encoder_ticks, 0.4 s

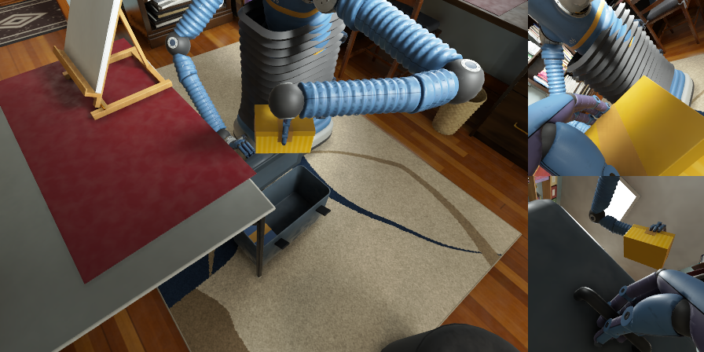R joints 64 10 -120 77 47 55 2, 431 289 358, -7 94 -34, -3 34 94, 0, tips 14 31 145, 23 47 142, 5 43 140, -11 48 138. L joints 23 86 -9 117 131 -96 -93, 462 485 778, -7 -10 -99, 56 82 -12, 116, tips 15 26 139, 23 -114 141, 6 -113 141, -11 -113 136. Torso joints 166. Camera 937 992 1462, -36 -45 -81, -80 60 3
2776,2166,687,2927,2585,2669,2074,0,14,31,145,23,47,142,5,43,140,-11,48,138,2312,3032,1948,3384,3535,953,987,116,15,26,139,23,-114,141,6,-113,141,-11,-113,136,166

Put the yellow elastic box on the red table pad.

2775,2168,688,2930,2585,2668,2070,0,16,52,143,19,32,135,5,42,140,-10,40,134,2519,2875,1891,3345,3487,894,1206,109,14,20,141,22,-99,144,6,-104,142,-10,-108,137,166
